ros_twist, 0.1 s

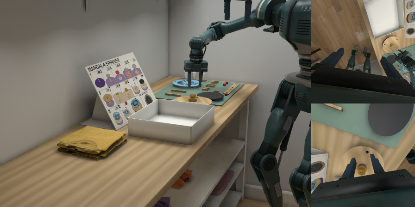R 428 -331 112, 1 -5 -100, -92 40 -3, 43. L 507 51 477, 0 0 -100, 0 -100 0, 110. Base. Camera 1766 1500 668, -50 -82 -28, -86 52 0

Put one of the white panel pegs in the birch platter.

right_twist: {linear: {x: -0.163, y: -0.180, z: 0.004}, angular: {x: -0.12, y: 0.01, z: 0.38}}
right_gripper: {position: 0.043}
left_twist: {linear: {x: 0.000, y: 0.000, z: 0.000}, angular: {x: 0.00, y: 0.00, z: 0.00}}
left_gripper: {position: 0.110}
cmd_vel: {linear: {x: 0.000, y: 0.000}, angular: {z: 0.00}}
